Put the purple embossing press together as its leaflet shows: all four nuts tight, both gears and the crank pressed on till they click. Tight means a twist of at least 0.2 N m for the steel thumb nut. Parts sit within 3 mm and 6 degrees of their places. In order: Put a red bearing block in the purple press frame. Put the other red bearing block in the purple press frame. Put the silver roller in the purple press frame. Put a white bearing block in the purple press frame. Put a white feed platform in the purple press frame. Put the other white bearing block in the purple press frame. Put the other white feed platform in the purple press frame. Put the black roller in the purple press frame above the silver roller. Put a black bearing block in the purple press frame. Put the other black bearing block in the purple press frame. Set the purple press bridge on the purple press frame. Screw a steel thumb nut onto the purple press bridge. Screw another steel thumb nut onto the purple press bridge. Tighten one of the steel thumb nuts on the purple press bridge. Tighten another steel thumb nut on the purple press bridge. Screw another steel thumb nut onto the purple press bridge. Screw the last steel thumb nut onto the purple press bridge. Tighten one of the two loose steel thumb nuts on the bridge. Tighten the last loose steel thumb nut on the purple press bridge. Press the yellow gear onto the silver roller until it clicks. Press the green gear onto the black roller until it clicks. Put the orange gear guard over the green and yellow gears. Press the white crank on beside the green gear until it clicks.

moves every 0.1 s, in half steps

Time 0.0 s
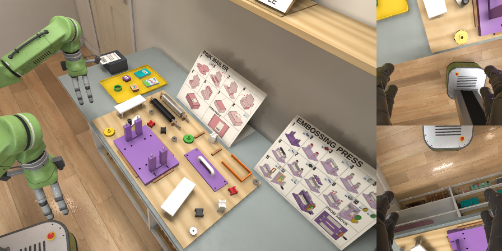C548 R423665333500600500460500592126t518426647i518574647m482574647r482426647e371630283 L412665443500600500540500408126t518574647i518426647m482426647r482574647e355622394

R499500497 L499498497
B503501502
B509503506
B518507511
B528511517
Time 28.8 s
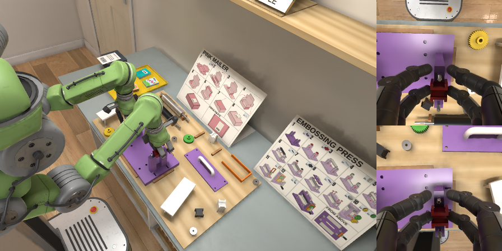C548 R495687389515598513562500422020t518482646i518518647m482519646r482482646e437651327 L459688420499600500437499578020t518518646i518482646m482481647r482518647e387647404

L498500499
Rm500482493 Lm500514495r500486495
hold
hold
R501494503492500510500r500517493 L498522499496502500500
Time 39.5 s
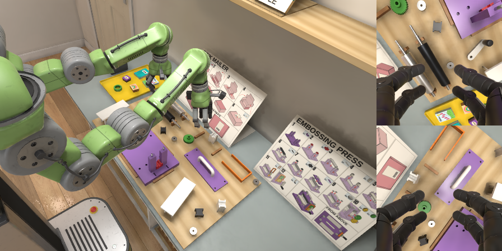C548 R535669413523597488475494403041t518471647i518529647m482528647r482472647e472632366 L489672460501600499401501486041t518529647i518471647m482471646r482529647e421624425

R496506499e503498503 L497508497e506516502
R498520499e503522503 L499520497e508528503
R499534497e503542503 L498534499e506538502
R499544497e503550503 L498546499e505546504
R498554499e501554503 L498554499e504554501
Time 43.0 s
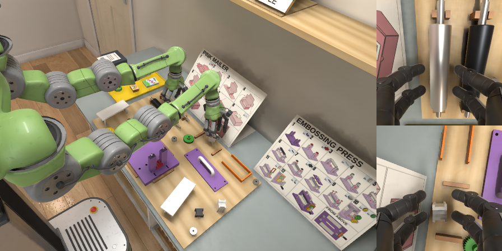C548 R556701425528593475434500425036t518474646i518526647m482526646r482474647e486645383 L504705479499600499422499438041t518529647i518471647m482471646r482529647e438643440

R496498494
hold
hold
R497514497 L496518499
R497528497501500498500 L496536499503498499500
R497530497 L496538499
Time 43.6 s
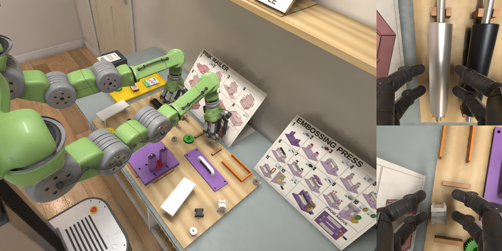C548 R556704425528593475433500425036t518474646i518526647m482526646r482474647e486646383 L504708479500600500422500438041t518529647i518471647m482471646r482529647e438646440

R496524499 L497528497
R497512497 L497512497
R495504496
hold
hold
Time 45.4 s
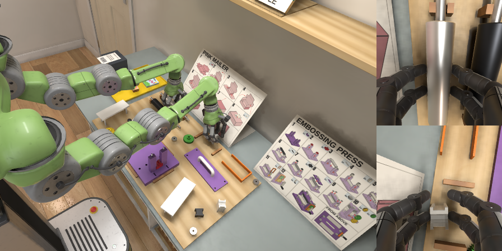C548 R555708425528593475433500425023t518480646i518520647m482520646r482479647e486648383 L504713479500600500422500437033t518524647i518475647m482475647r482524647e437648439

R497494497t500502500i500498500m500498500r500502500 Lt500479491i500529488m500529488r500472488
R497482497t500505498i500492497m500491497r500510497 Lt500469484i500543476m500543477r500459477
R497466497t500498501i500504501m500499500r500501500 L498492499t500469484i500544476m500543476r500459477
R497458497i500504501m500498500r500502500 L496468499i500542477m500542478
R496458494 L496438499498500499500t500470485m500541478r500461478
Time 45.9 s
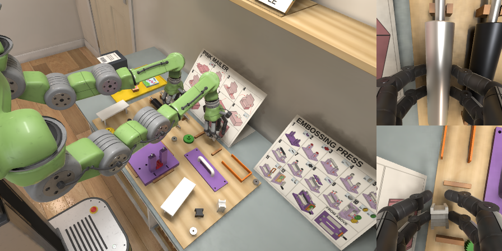C548 R556701425528593475434500425017t518483646i518516646m482520647r482480647e486646383 L504709479500600500422500437028t518521646i518477646m482477646r482521646e437647439

R485472488502490501500 L497416497497500497500t500471486i500541478r500461479
R473488481504478501500r500503499 L491408495493498495500m500541479
R459502472504472500500m500497499r500504499e463574461 L470430483480496491500e476488513
R450508469504472500500m500496499e458580459 L449462466471496487500e452524508
R444514467502472501500r500504499 L430494447477498492500
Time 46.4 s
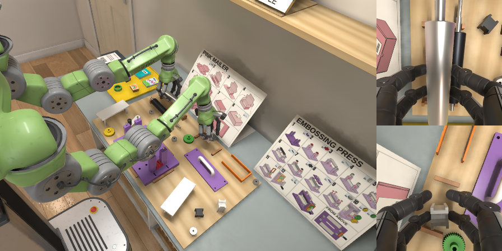C548 R547700420533593486451504413019t518482646i518518646m482520647r482481647e478660374 L497694474508599486423497436028t518521646i518477646m482477646r482521646e431644440

R446510467500472500500r500504499 L424506434494500498500t500472486i500540479m500540479r500462480
R450506469496474499500m500495499 L426518430512502509500
R455500471494476500500r500505499 L435522438522504515500
R466498477494480500500 L458534459520504514500
R476498483494484500500 L477544481514502509500
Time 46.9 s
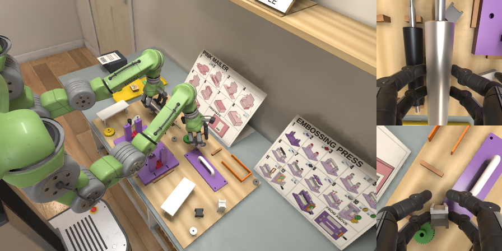C548 R536701413537593490471502404019t518482646i518518646m482519647r482481647e468671364 L482701460501600499422500437028t519521646i518477646m482477646r482521646e416656425

R488498493496490500500m500495498 L491530495
Rm500494498r500506498 L496508499501502503500
R498498499
L499496497500500500500
Rm500494498
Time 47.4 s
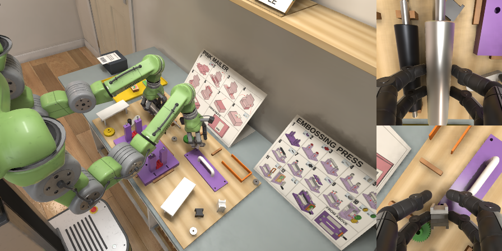C548 R535701413536593490474500404019t518482646i518518646m482519647r482481647e467671364 L481704460500600500422500438028t519521646i518477646m482477646r482521646e415659424

hold
Rr500507498
Rm500493498
R498498499r500507497
R499498502
hold
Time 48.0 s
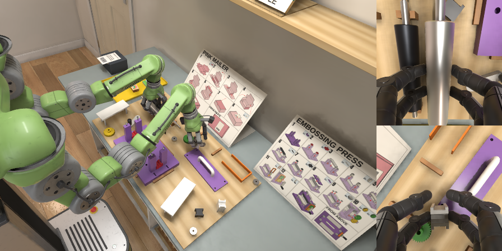C548 R536701413536593490474500404019t518482646i518518646m482519647r482481647e467671364 L481705460500600500422500438028t519521646i518477646m482477646r482521646e415659424

hold
Rr500508497
Rm500492497r500508498
R497496497 L498492499
R497488497e502488501 L498486499e504484501
R499478497e502476501 L499474497e504474501
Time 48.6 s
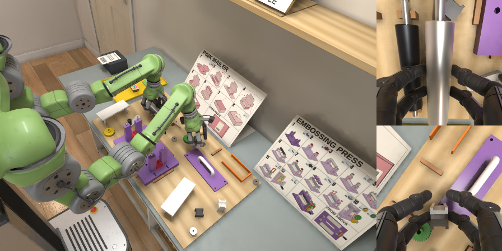C548 R535701413536593490474500404019t518482646i518518646m482519647r482481647e467670364 L481704461500600500422500438028t519521646i518477646m482477646r482521646e415658424

R499466497e502464501 L499464497e504464501
R497458497r500509497e502458501 L499454497e504458501
R498448499e503450503 L498446499e504450501
R498442499e505446504 L496438499e504444501
R498440499m500492497r500510497e505446504 L496438499e504444501
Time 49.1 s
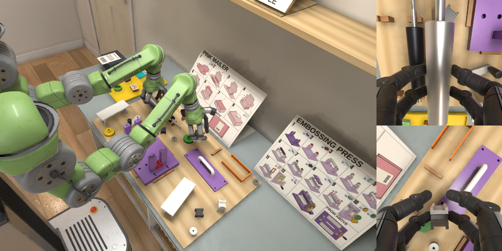C548 R536688413536593490474500404019t518482646i518518646m482519647r482481647e467659364 L482692460500600500422500438028t519521646i518477646m482477646r482521646e415646424

R497446497e503450503 L499444497e504450501
R497454497m500491497e502456501 L499452497e504454501
R499456497e502456501 L499452497e504454501
R498454499e503454503 L498452499e504454501
R498452499e503454503 L498452499e504454501
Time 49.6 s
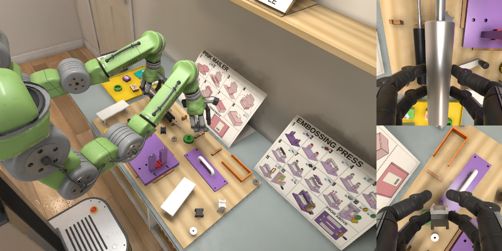C548 R536676413536593490474500404019t518482646i518518646m482519646r482481647e467646364 L482679461500600500422500438028t519521646i518477646m482477646r482521646e415633424

R497454497e504456501 L496452499e504454501
R497454497e502456501 L497452497e504456501
R497454497m500490497r500510497e504456501 L497452497e504456501
R498456499e503456503 L499454497e504456501
R499456497e503456503 L499452497e504454501
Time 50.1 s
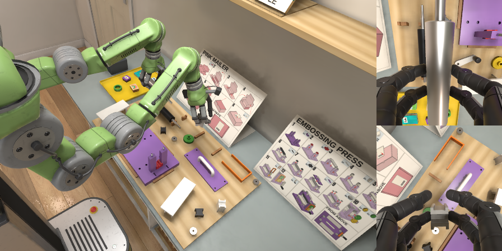C548 R536664413536593490474500404019t518482646i518518646m482519646r482481647e467634364 L482667460500600500422500438028t519521646i518477646m482477646r482521646e415622424

R499456497e504456501 L498452499e504454501
R497456497m500489497r500511497e504456501 L498452499e504456501
R496456499e503458503 L497454497e504458501
R496456499e503458503 L497456497e504458501
R499464497m500489497e502462501 L497462497e504462501
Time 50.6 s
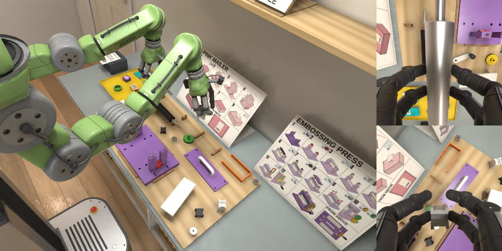C548 R536654413536593490474500404019t518482646i518518646m482519647r482481647e467623364 L482657460500600500422500438028t519521646i518477646m482477646r482521646e415611424

R499474497e502470501 L498472499e502468501
R497486497m500488497e502484501 L498484499e504482501
hold
hold
R498496499
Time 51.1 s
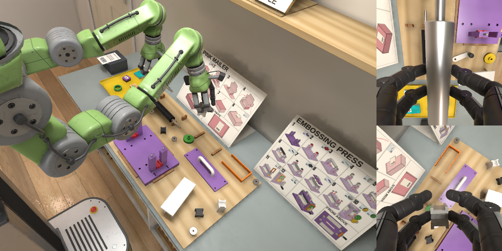C548 R536650413536593490474500404019t518482646i518518646m482519647r482481647e467619364 L482653461500600500422500438028t519521646i518477646m482477646r482521646e415607424

Rm500488496
hold
Rr500512496 L497494497
R494494493500494500500m500488495 L494500483
R491490490501484503500 L489510462
R482492485500474504500 L489520436
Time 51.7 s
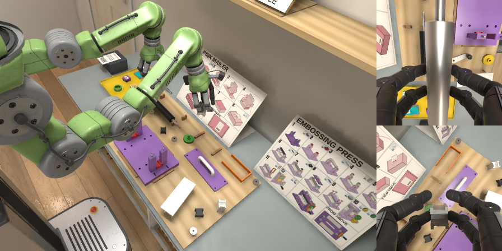C548 R535649413536593492479500402019t518482646i518518646m482518647r482481647e466620362 L481655457500600500422500438028t519521646i518477646m482477646r482521646e413608422

R474500478500468504500 L494530417
R467506473500462504500 L498536406
R466506470501456503500 L501538404
R469502474499454502500 L503538405
R473498475499454502500r500513495 L500538406
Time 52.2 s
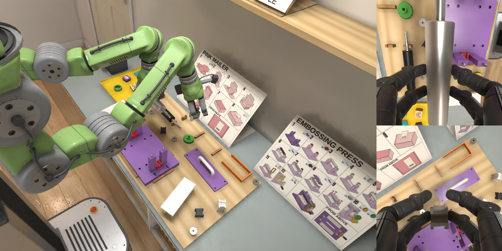C548 R528650407534594504511500401019t518482646i518518646m482518647r482481647e459625352 L481664436500600500422500438028t519521646i518477646m482477646r482521646e408614411

R474492478500454500500 L497538405
R477488481501456498500 L491540407
R482484485501460498500 L484542411
R485486488503464499500m500487495 L477546417
R490492492501470498500 L479548437
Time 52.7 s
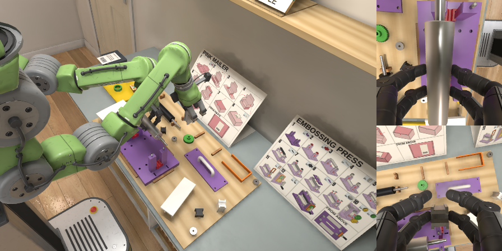C548 R523647403531593518549500413019t518482646i518518646m482519647r482482647e455627344 L479676411500600500422500438028t519521646i518477646m482477646r482521646e402620403

R496500494501476498500 L485548465
R497504497501484498500 L492532486
R498502499 L496512499
Rm500487495
Le497510501
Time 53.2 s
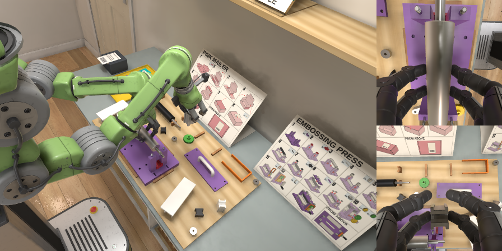C548 R522648402529593523563500422019t518482646i518518646m482519647r482482647e454627342 L477685405500600500422500438028t519521646i518477646m482477646r482521646e400623402

Rr500513495 L496494499
hold
hold
Rm500486495
L498502499
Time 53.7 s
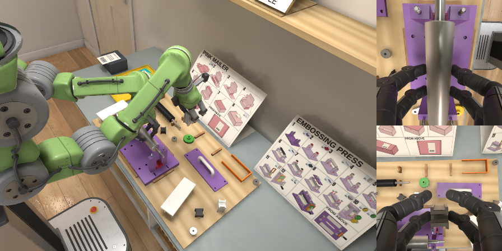C548 R522648402529593523562500422019t518482646i518518646m482519647r482482647e454627342 L477685404500600500422500438028t519521646i518477646m482477646r482521646e400624402

L498522499
L496544499502500501500
L496554500
L498552499
L498542499
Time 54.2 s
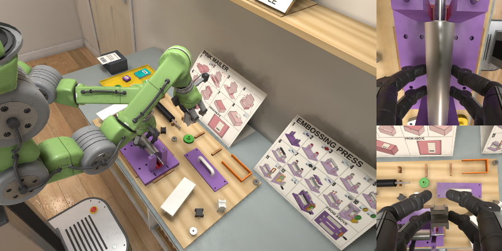C548 R522648402529593523562500422019t518482646i518518646m482519647r482482647e454627342 L477698404499600501422499438028t519521646i518477646m482477646r482521646e401628401

L498530499
Rr500514495 L496518499
L496512500
L498516499
L498520499
